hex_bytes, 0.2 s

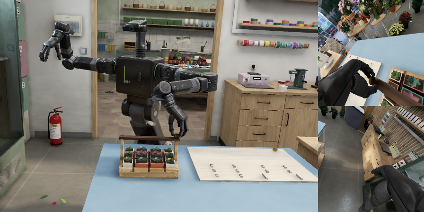R -657 211 1819, 0 100 0, -47 0 -88, 96, tips 15 -12 123, 21 106 124, 4 106 125, -13 107 122, -28 104 102. L 109 475 1293, 0 100 -1, -83 0 55, 24, tips 16 -27 125, 24 -65 126, 6 -67 126, -10 -40 66, -21 -39 60. Base. Camera 657, 1 26 97, 100 -5 0

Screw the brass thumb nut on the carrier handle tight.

8027F67FD8008008000008008008008008008008008008008008008008008008007F67FD7FE800800800EC87F48058018028087FC80082D801800800800800800800800800800
